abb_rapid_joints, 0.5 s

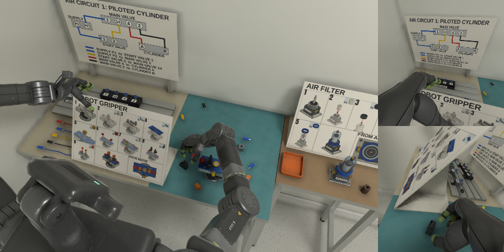R joints 58 16 -55 49 89 -69 -44, 549 -64 63, -25 12 -96, 41 91 0, 18, tips 15 24 124, 15 70 126, 6 43 74, -9 40 66, -21 39 60. L joints -30 130 13 111 65 -20 116, 532 304 323, 29 -51 -81, -86 -50 0, 96, tips 15 12 123, 21 -106 124, 4 -106 125, -13 -107 122, -28 -104 102. Torso joints 380. Base. Camera -153 -277 1159, 61 18 -77, 29 -96 0
T_ROB_R: MoveAbsJ [57.6,16.4,-55.4,49.4,88.6,-68.8,-44.0], vmax, fine, tool0;
T_ROB_R: g_MoveTo 17.6;
T_ROB_R: Set_thumb [15.0,23.8,124.3];
T_ROB_R: Set_index [15.2,69.5,125.9];
T_ROB_R: Set_middle [6.5,43.4,73.9];
T_ROB_R: Set_ring [-9.4,39.6,65.8];
T_ROB_R: Set_little [-20.9,39.1,59.6];
T_ROB_L: MoveAbsJ [-29.6,130.3,13.5,110.7,64.7,-19.5,115.9], vmax, fine, tool0;
T_ROB_L: g_MoveTo 96.0;
T_ROB_L: Set_thumb [15.0,12.0,123.1];
T_ROB_L: Set_index [21.1,-105.7,124.2];
T_ROB_L: Set_middle [4.0,-106.2,125.3];
T_ROB_L: Set_ring [-12.5,-106.9,121.5];
T_ROB_L: Set_little [-28.1,-104.4,102.2];
Set_torso [379.8];
Set_base [0.0,0.0,0.0];

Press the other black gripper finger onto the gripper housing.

T_ROB_R: MoveAbsJ [56.5,16.6,-55.5,50.1,88.1,-67.7,-43.4], vmax, fine, tool0;
T_ROB_R: g_MoveTo 17.4;
T_ROB_R: Set_thumb [15.2,24.4,124.3];
T_ROB_R: Set_index [14.7,69.3,125.8];
T_ROB_R: Set_middle [6.4,43.7,73.5];
T_ROB_R: Set_ring [-9.5,39.7,65.9];
T_ROB_R: Set_little [-20.8,39.0,59.7];
Set_base [-0.1,0.0,0.0];
